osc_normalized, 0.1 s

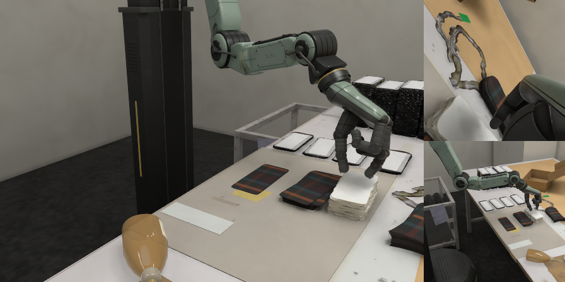R 654 -282 77, 4 -38 -92, 100 6 1, 15, tips 19 32 149, 21 80 150, 8 53 90, -14 48 80. Camera 825 -1025 380, -54 77 -33, 82 58 0

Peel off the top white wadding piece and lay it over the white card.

[0.000, 0.000, 0.000, 0.000, 0.000, 0.000, 0.73, 0.000, 0.000, 0.000, 0.000, 0.000, 0.000, 0.000, 0.000, 0.000, 0.000, 0.000, 0.000]
